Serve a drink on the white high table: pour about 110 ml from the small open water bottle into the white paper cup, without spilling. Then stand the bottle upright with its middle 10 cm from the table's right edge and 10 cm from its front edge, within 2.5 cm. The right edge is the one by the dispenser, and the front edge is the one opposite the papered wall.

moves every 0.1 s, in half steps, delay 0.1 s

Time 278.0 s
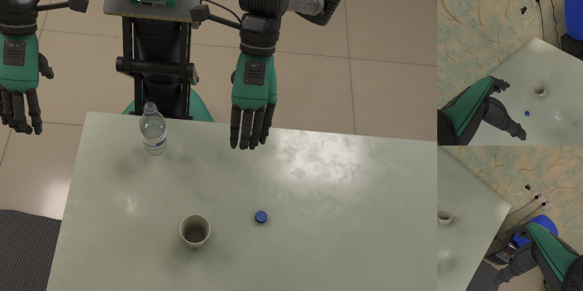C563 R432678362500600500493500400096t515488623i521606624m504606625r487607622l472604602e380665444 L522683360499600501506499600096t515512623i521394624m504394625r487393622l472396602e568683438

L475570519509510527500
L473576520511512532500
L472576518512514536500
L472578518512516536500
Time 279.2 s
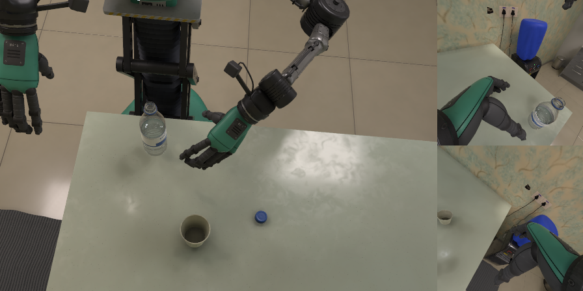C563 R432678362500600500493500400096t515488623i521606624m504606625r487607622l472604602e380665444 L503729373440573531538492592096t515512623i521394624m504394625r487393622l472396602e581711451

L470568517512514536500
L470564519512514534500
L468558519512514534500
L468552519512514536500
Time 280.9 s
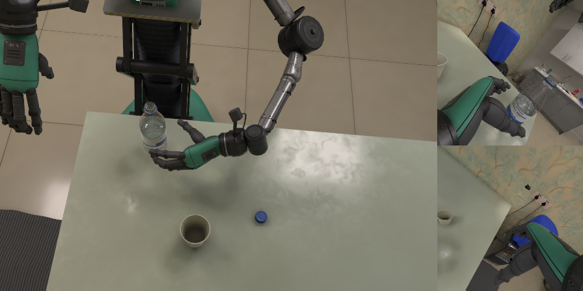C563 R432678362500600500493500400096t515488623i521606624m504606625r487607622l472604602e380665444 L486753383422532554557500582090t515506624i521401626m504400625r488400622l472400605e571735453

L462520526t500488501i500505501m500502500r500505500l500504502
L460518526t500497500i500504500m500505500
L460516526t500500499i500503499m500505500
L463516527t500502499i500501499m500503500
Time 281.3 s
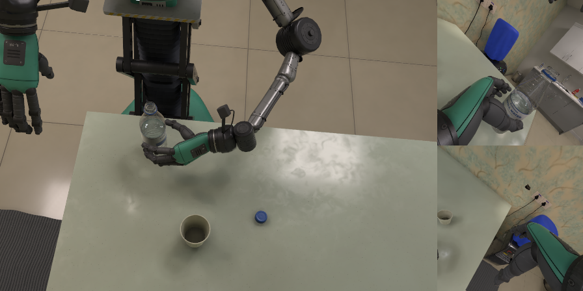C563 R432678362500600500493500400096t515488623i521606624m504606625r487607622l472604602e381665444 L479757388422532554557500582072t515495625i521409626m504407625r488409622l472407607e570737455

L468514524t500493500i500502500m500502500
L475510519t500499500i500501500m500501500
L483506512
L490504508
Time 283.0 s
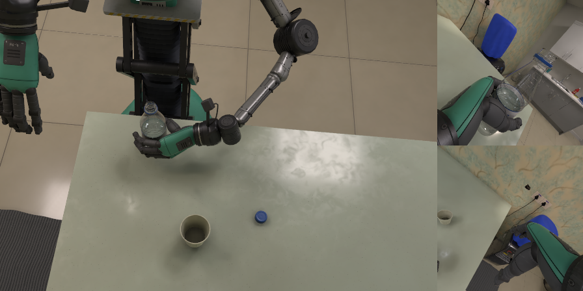C563 R432678362500600500493500400096t515488623i521606624m504606625r487607622l472604602e380665444 L471760394422532554557500582053t515491625i521423625m504422625r488422622l473419609e569740456

Li500505500m500505500r500505500
Li500505500m500505500r499500500
Li500505500m500505500r500499500
Li500505500m500505500
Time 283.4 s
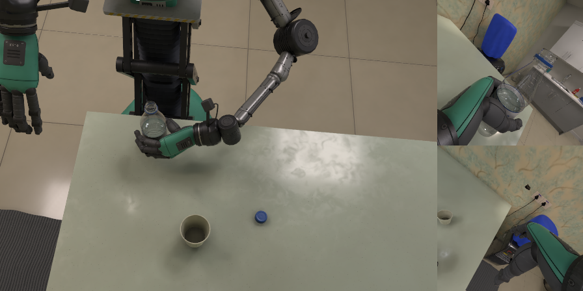C563 R432678362500600500493500400096t515488623i521606624m504606625r487607622l472604602e380665444 L471760394422532554557500582048t515493625i521431625m504430625r487426622l473419609e569740456

Li500505500m500505500
Li500499500m500505500
Lm500505500
Lt500497500i500502500m500501500r500501500l500501500
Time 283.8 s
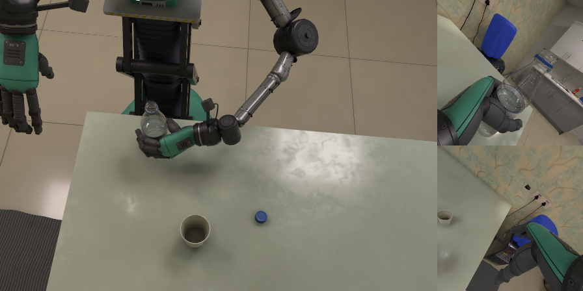C563 R432678362500600500493500400096t515488623i521606624m504606625r487607622l472604602e380665444 L471760394422532554557500582044t515493624i521434626m504436626r488425622l473419609e569740456

Lt500487499i500508498m500502498r500502500
Lt501477498i500512497m500505497r500503499l500502500
Lt502473496i499514496m500507497r500504499l500502500
Lt502478497m500508497r500504499l500502500
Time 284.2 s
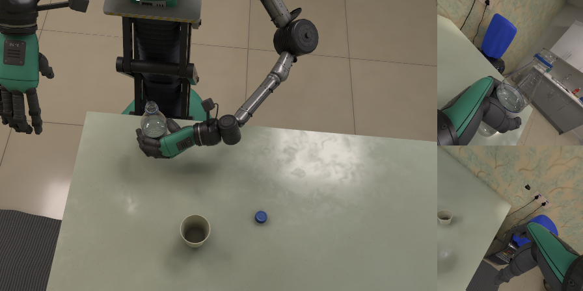C563 R432678362500600500493500400096t515488623i521606624m504606625r487607622l472604602e380665444 L471760394422532554557500582036t515487624i521436625m504437625r488426622l473420609e569740456

Li499514496m500509496r500505499l500503500
Lt501484498
Lt500483498l500503500
hold
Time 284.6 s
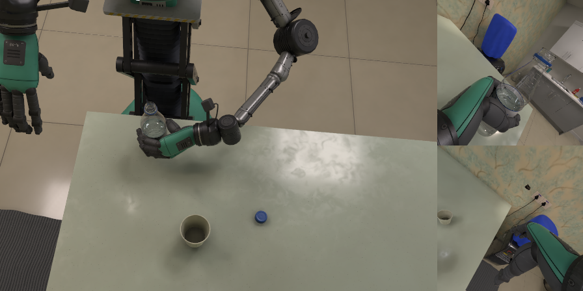C563 R432678362500600500493500400096t515488623i521606624m504606625r487607622l472604602e380665444 L471760394422532554557500582030t516483623i520437624m504438625r487428621l472422609e569740456

hold
L500490500
L501480497
L509462489500496500500e513478494
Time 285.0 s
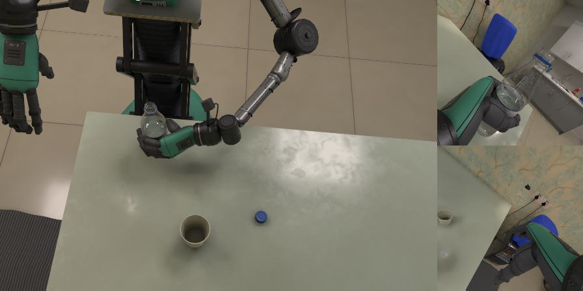C563 R432678362500600500493500400096t515488623i521606624m504606625r487607622l472604602e380665444 L471760394422532554557500582031t515483623i520437624m504438625r487428621l472423609e570740456

L521450476500492500500
L536450462499482498500
L545460451497472499500
L550474447495466497500
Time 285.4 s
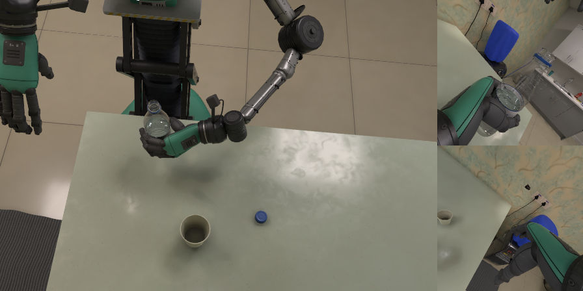C563 R432678362500600500493500400096t515488623i521606624m504606625r487607622l472604602e380665444 L474752389419532549552500585031t515483623i520437624m504438625r487428621l472423609e573735455

L547482450492464494500
L543488452486466490500
L543492452483470487500
L543496452482472483500
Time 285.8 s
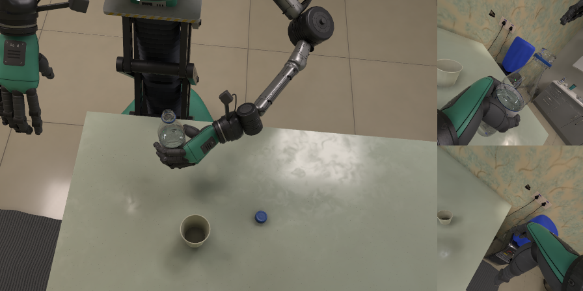C563 R432678362500600500493500400096t515488623i521606624m504606625r487607622l472604602e380665444 L484748377411538527530503595031t515483623i520437624m504438625r487428621l472423609e578731459

L543498454483472480500
L545498453483474480500
L547498450485474480500e515462495
L548502448486474477500
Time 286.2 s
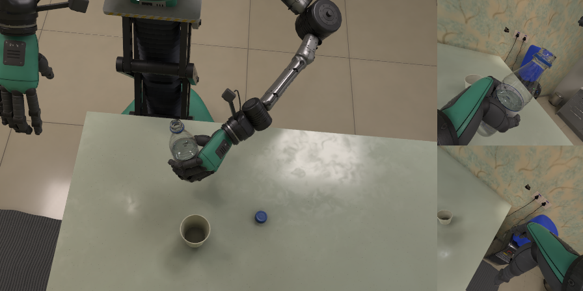C563 R432678362500600500493500400096t515488623i521606624m504606625r487607622l472604602e380665444 L493748367414551504513513598031t515483623i520437624m504438625r487428621l472423609e582725460

L548502448485472475500
L550504447485472475500
L550502447488474477500t499483498i500512497
L552504447490474476500
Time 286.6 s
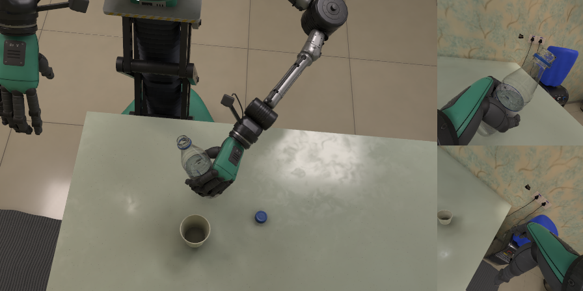C563 R432678362500600500493500400096t515488623i521606624m504606625r487607622l472604602e380665444 L503750355424563483497522598031t515483623i520437624m504438625r487428621l472423609e584719458

L552506447490472476500
L552508448489472474500
L552508448491472473500
L550508449493474473500
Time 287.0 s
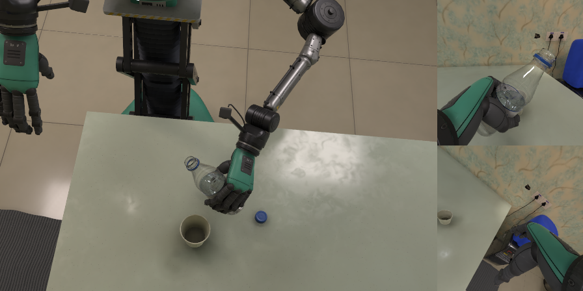C563 R432678362500600500493500400096t515488623i521606624m504606625r487607622l472604602e380665444 L514752344440573466484530594031t514483623i520437625m504438625r487428621l472423609e581722456

L550512449494474470500
L551516451495478468500
L549516452495480468500
L546518455497486467500
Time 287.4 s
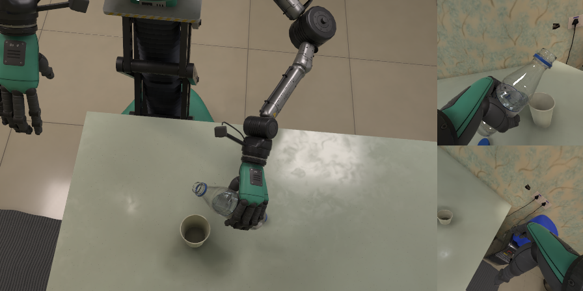C563 R432678362500600500493500400096t515488623i521606624m504606625r487607622l472604602e380665444 L525755333462581455476539589031t514483623i520437625m504438625r487428621l472423609e576726452

L540520461498490469500
L533524468499494473500
L526526476499498479500
L516520486497500486500
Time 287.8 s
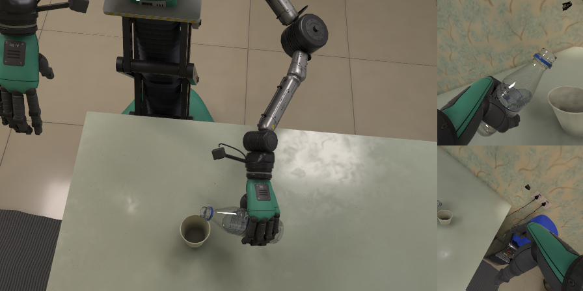C563 R432678362500600500493500400096t515488623i521606624m504606625r487607622l472604602e380665444 L534760324483586451478545586031t515483623i520437625m504438625r487428621l472423609e571727447

L506514494
L502508499
hold
L499498503502500499500
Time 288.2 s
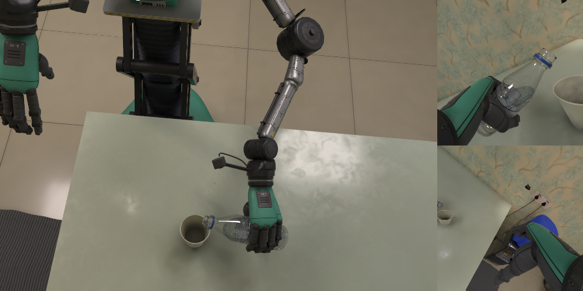C563 R432678362500600500493500400096t515488623i521606624m504606625r487607622l472604602e380665444 L537764321488586450481547586031t515483623i520437625m504438625r487428621l472423609e569728446

hold
hold
L501496502
hold
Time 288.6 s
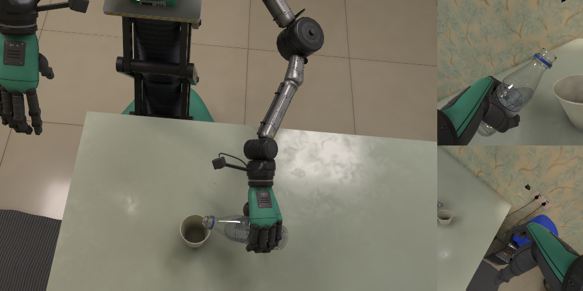C563 R432678362500600500493500400096t515488623i521606624m504606625r487607622l472604602e380665444 L537764322488586451481547586031t515483623i520437625m504438625r487428621l472423609e569728446

L501496502499500498500
L500498500501500496500
L502502499499500492500
L504506499499500485500
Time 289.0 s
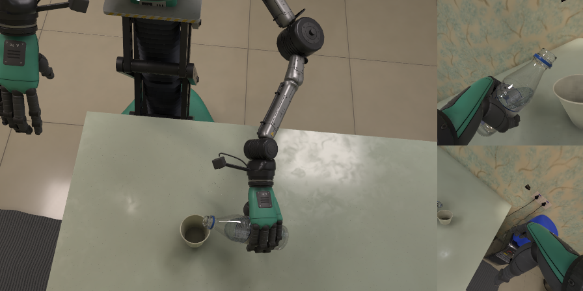C563 R432678362500600500493500400096t515488623i521606624m504606625r487607622l472604602e380665444 L537764322489586451481547586031t515483623i520437625m504438625r487428621l472423609e569728446

L504510501498500482500
L504508499499500477500
L506504500498500475500e496496493
L506496500498500475500t501482498m501507497r500504499
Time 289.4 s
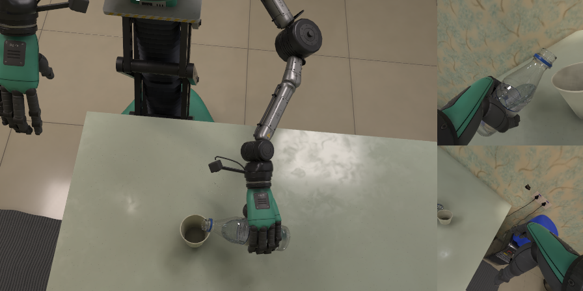C563 R432678362500600500493500400096t515488623i521606624m504606625r487607622l472604602e380665444 L538766321499586450487550586031t515483623i520437625m504438625r487428621l472423609e568729445

L507490502499500477500
L505486503499500477500t502477496i500515496m500509498r500502500l500503500
L503480501499500477500
L503478501499498477500
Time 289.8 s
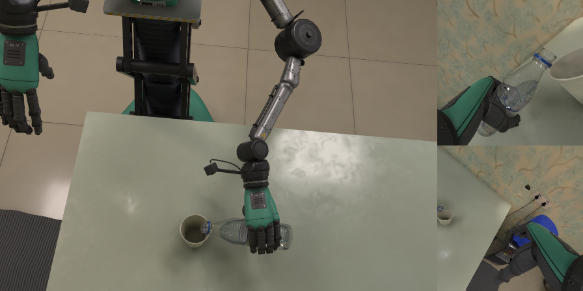C563 R432678362500600500493500400096t515488623i521606624m504606625r487607622l472604602e380665444 L540765321513585449496552585030t515483623i521437625m504438625r487428621l472423609e567728444

L501478502499500479500t501476496i499516496m501509497r501503499
L501484502501500485500
L501486502501500489500
L500488500499500492500
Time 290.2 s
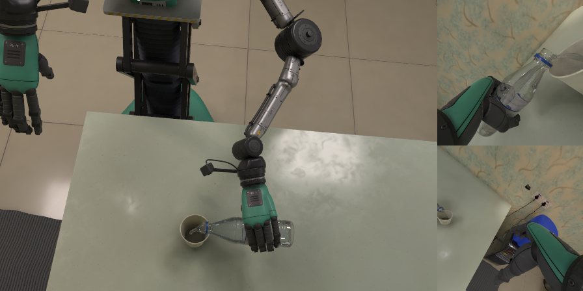C563 R432678362500600500493500400096t515488623i521606624m504606625r487607622l472604602e380665444 L541761321525582448503553585029t516483623i521437625m504440626r488429621l472424609e567727443

L500490500499500492500i499518495m500509496
L499492503500500494500
L499492503
L499494503499500498500
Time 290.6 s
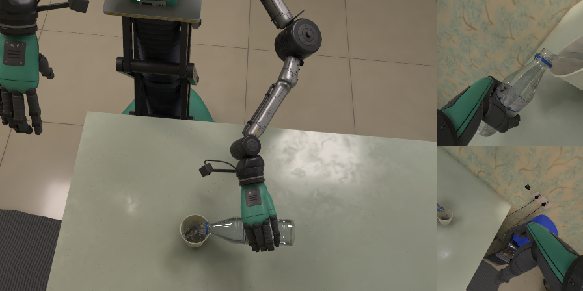C563 R432678362500600500493500400096t515488623i521606624m504606625r487607622l472604602e380665444 L541760321530580448506553585029t516483623i521437626m504440626r488429621l472424609e567726443

L500494500499500498500
L499496503501500496500
L500494500
hold
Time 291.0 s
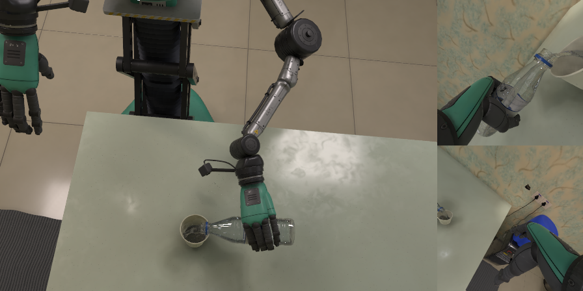C563 R432678362500600500493500400096t515488623i521606624m504606625r487607622l472604602e380665444 L541759321532579448507553585029t515483623i521437626m504440626r488429621l472424609e567726443

L501496502500500500500
L499496503499500498500
L499494503
L498496501499500498500
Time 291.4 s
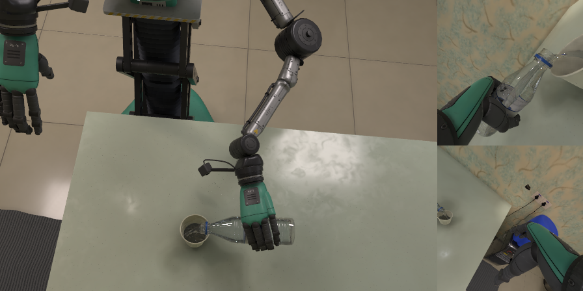C563 R432678362500600500493500400096t515488623i521606624m504606625r487607622l472604602e380665444 L541758321533579448508553584029t515483623i521437626m504440626r488429621l472424609e567726443

L500500500501500502500
L501508502501500508500
L501514502501500516500
L499522503503500527500
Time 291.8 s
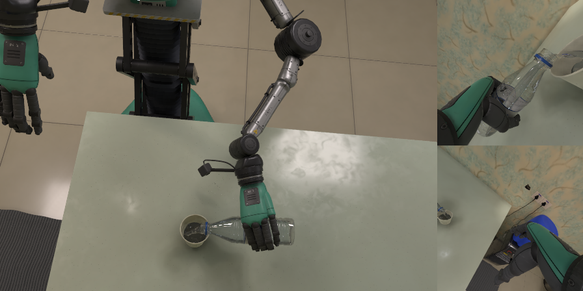C563 R432678362500600500493500400096t515488623i521606624m504606625r487607622l472604602e380665444 L541759321531579448507553584029t515483623i521437626m504440626r488429621l472424609e567726443

L498526501503500533500
L496526501501500535500e504504505
L494520500503500533500
L492510501501500527500
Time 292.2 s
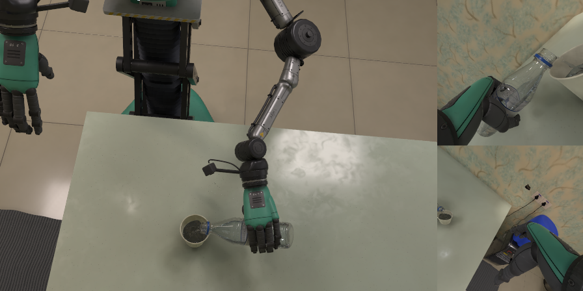C563 R432678362500600500493500400096t515488623i521606624m504606625r487607622l472604602e380665444 L540765321514585449496552585029t515483623i521437626m504440626r488429621l472424609e567728444

L492504503501500521500
L494498502501500515500
L496494501501500510500
hold
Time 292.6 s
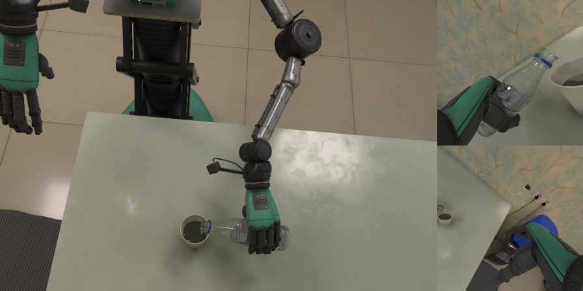C563 R432678362500600500493500400096t515488623i521606624m504606625r487607622l472604602e380665444 L538766321500586450487550586029t516483623i521437626m504440626r488429621l472424609e568728445

hold
hold
hold
hold
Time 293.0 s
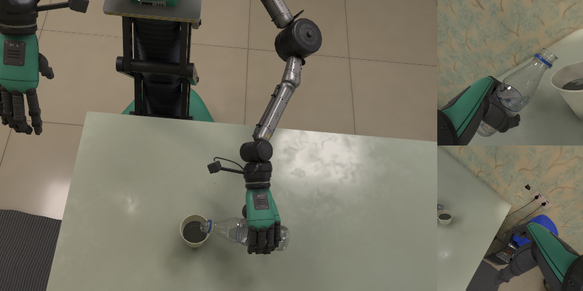C563 R432678362500600500493500400096t515488623i521606624m504606625r487607622l472604602e380665444 L538766321498586450486550586029t515483623i521437626m504440626r488429621l472424609e568728445

hold
hold
hold
hold
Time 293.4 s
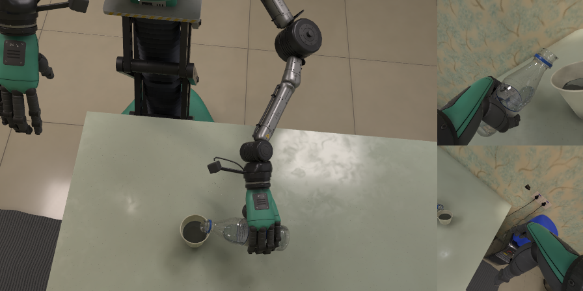C563 R432678362500600500493500400096t515488623i521606624m504606625r487607622l472604602e380665444 L538766321498586450486550586029t515483623i521437626m504440626r488429621l472424609e568728445

hold
hold
hold
hold
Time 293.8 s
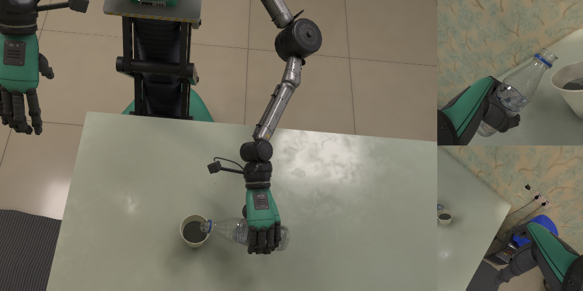C563 R432678362500600500493500400096t515488623i521606624m504606625r487607622l472604602e380665444 L538766321498586450486550586029t515483623i521437626m504440626r488429621l472424609e568728445

hold
hold
hold
hold
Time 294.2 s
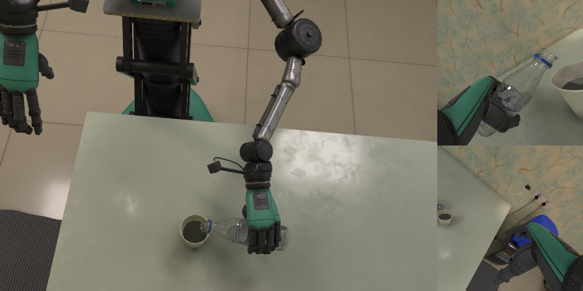C563 R432678362500600500493500400096t515488623i521606624m504606625r487607622l472604602e380665444 L538766321498586450486550586029t515483623i521437626m504440626r488429621l472424609e568728445

hold
hold
hold
hold
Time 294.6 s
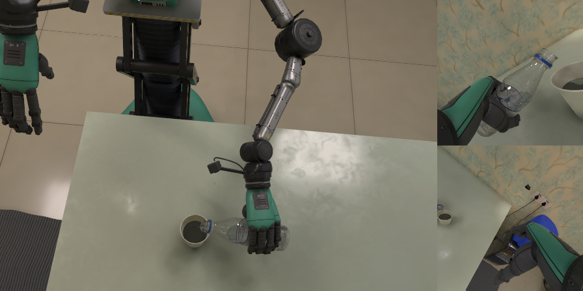C563 R432678362500600500493500400096t515488623i521606624m504606625r487607622l472604602e380665444 L538766321498586450486550586029t515483623i521437626m504440626r488429621l472424609e568728445

hold
L501496502
L499486503
L497470503501500502500
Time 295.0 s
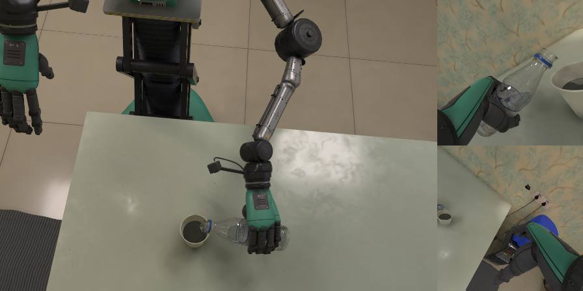C563 R432678362500600500493500400096t515488623i521606624m504606625r487607622l472604602e380665444 L538766321498586450486550586029t515483623i521437626m504440626r488429621l472424609e568728445

L487446511501502510500
L475430519500502519500
L465428527501502527500
L458438531503504535500
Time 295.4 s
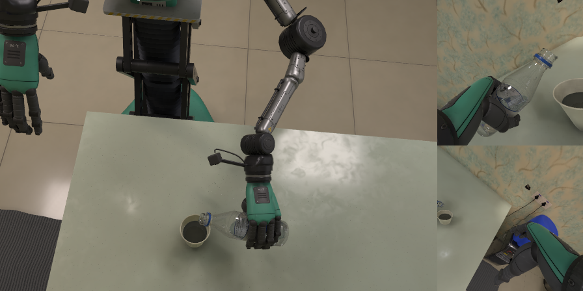C563 R432678362500600500493500400096t515488623i521606624m504606625r487607622l472604602e380665444 L535757323492586450483548586029t515483623i521437626m504440626r488429621l472424609e571726446

L453448535504506537500e522486516
L448454539502508537500e522488516
L443460543504508537500
L440466546504510537500
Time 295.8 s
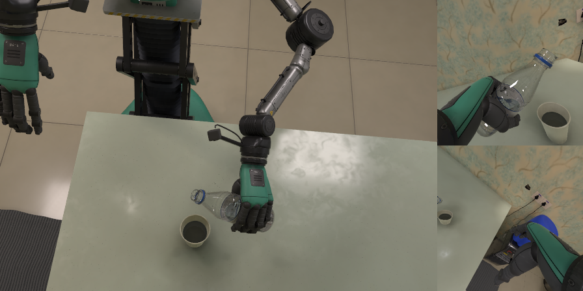C563 R432678362500600500493500400096t515488623i521606624m504606625r487607622l472604602e380665444 L525745330469582452475542587029t515483623i521437626m504440626r488429621l472424609e575723449

L436466547504510537500
L434472550506510536500
L431474551506510536500
L429478552506512536500
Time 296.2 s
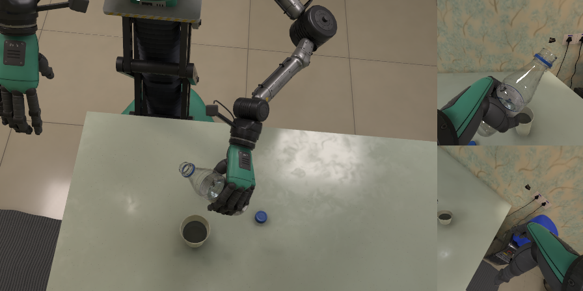C563 R432678362500600500493500400096t515488623i521606624m504606625r487607622l472604602e380665444 L513739338449574456471533590029t515483623i521437626m504440626r488429621l472424609e577724452

L427482552505512534500
L428486554508512535500
L428490554508510535500e495520510
L428492554510510535500
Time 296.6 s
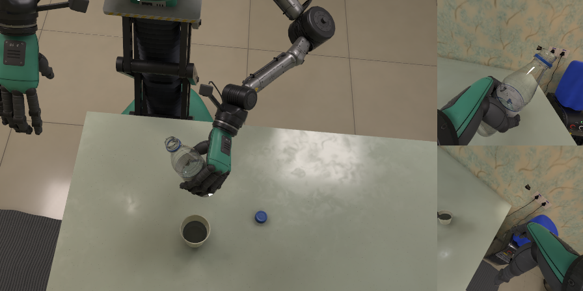C563 R432678362500600500493500400096t515488623i521606624m504606625r487607622l472604602e380665444 L496734350426558465471520594029t515483623i521437626m504440626r488429621l472424609e577728455

L424494557510512535500
L423498558509512533500
L419504561509512527500
L416508562506514519500
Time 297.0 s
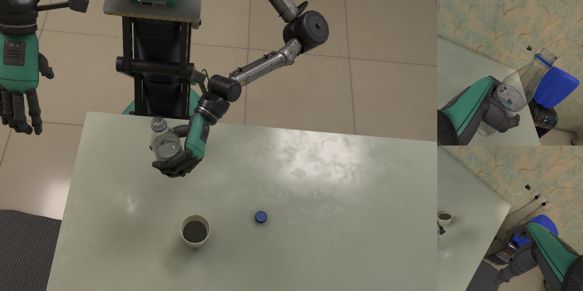C563 R432678362500600500493500400096t515488623i521606624m504606625r487607622l472604602e380665444 L480733362412540474475507596029t515483623i521437626m504440626r488429621l472424609e574735457

L414516563504516511500
L416522562501516504500e466534501
L419530561500516500500e468530500
L424538557499516498500e469530502
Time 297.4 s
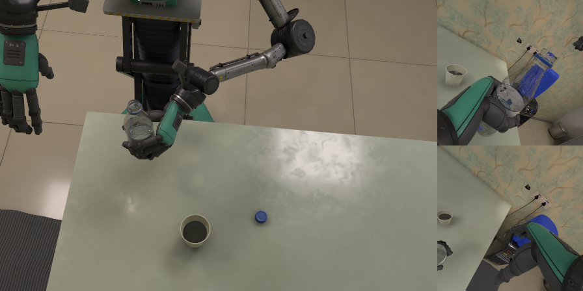C563 R432678362500600500493500400096t515488623i521606624m504606625r487607622l472604602e380665444 L462735375406532484484502599029t515483623i521437626m504440626r488429621l472424609e567743458

L434546550500514500500e468530506
L445550542500512500500e472528512
L458556531t503475495r500502500e476528517
L470556523500504500500
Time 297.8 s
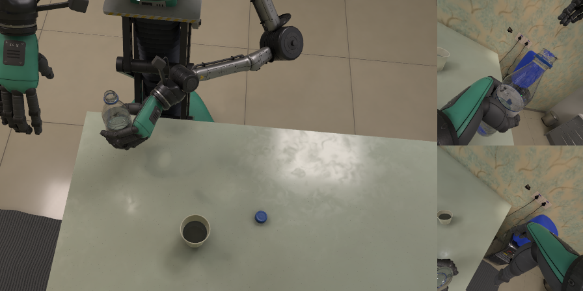C563 R432678362500600500493500400096t515488623i521606624m504606625r487607622l472604602e380665444 L448744386405532493494502600029t515483623i521437626m504440626r488429621l472424609e561750459

L482552515
L488544508
L495534504
L499528503501500497500
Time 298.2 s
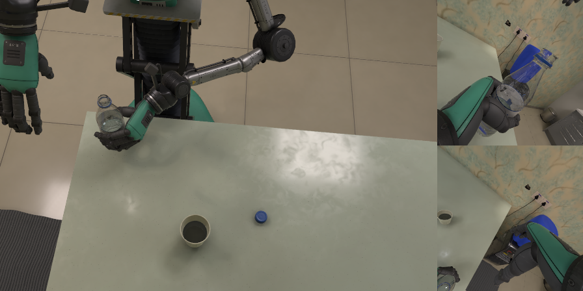C563 R432678362500600500493500400096t515488623i521606624m504606625r487607622l472604602e380665444 L443755389405531495496502600029t516482623i521437626m504440626r488429621l472424609e557754463

L501518502
L500512500
hold
hold
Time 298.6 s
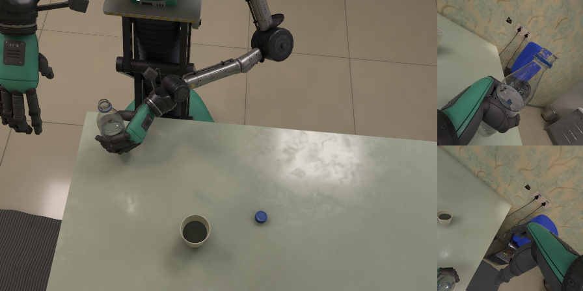C563 R432678362500600500493500400096t515488623i521606624m504606625r487607622l472604602e380665444 L443760390405532495496502600029t516482623i521437626m504440626r488429621l472424609e556755465

hold
Lt502476496r500503499l500503500
hold
hold
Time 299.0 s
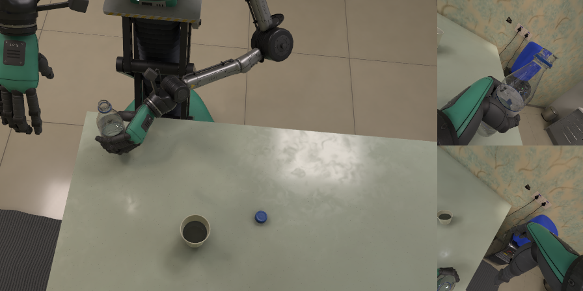C563 R432678362500600500493500400096t515488623i521606624m504606625r487607622l472604602e380665444 L443760389405532495496502600029t516482623i521437626m504440626r488429621l472424609e556756465

hold
Lt501488499i500509498m500505499r500501500l500501500
L501498502t500499500i500500501m500501500r500500501l500499500
Lt500501500i500499500m500499500r500499500
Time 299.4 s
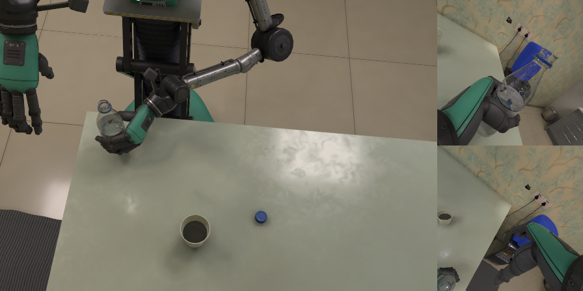C563 R432678362500600500493500400096t515488623i521606624m504606625r487607622l472604602e380665444 L443760389405532495496502600030t516483623i521437626m504440626r488430621l472424609e556756465

Li500499499m500498499r500498500l500498500
Lt501499500i500500499m500497499r500497499l500498500
Lt501500500i500499500m500497500r500497500l500497500
Lt500506501i500488500m500491499r500492500l501495500
